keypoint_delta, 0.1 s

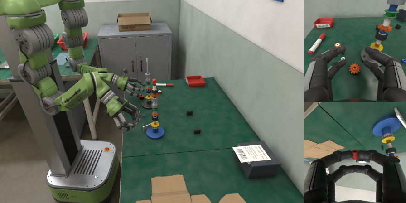R -79 553 663, 68 67 -29, 39 0 92, 7, tips 18 -11 130, 18 12 130, -18 5 129, -18 -5 130. L -79 612 1064, 92 37 -9, -9 0 -100, 42, tips 18 29 147, 18 -29 147, -18 -29 147, -18 29 147. Base. Camera 678, -1 55 84, 100 2 0

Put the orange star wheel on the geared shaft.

R500500500502500506497500493t500515490i503474479m500476481r500524481 L500500500500501504499501495t500500500i500500500m500500500r500500500 B500500500
